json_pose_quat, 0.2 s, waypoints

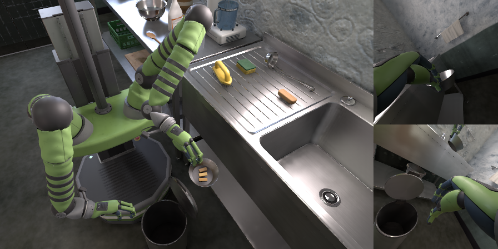R 511 -102 655, 15 35 -93, 37 85 38, 43, tips 15 12 146, 23 70 144, 6 70 144. L 570 193 904, 52 21 -83, -78 -28 -56, 1, tips 15 -31 146, 23 -46 144, 6 -50 144. Camera 1004 -81 1654, -60 34 -73, 50 87 0
{"right": {"position": [0.511, -0.102, 0.655], "rotation": [0.038, 0.198, 0.961, 0.190], "gripper": 0.043, "thumb": [0.015, 0.012, 0.146], "index": [0.023, 0.070, 0.144], "middle": [0.006, 0.070, 0.144]}, "left": {"position": [0.570, 0.193, 0.904], "rotation": [0.245, -0.784, 0.547, -0.160], "gripper": 0.001, "thumb": [0.015, -0.031, 0.146], "index": [0.023, -0.046, 0.144], "middle": [0.006, -0.050, 0.144]}}

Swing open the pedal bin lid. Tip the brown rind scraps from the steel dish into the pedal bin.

{"right": {"position": [0.514, -0.124, 0.653], "rotation": [0.038, 0.198, 0.961, 0.188], "index": [0.023, 0.070, 0.143], "middle": [0.006, 0.069, 0.144]}, "left": {"position": [0.589, 0.152, 0.845], "rotation": [0.215, -0.711, 0.641, -0.194], "gripper": 0.000, "thumb": [0.017, -0.045, 0.145], "index": [0.021, -0.037, 0.140], "middle": [0.006, -0.045, 0.141]}}
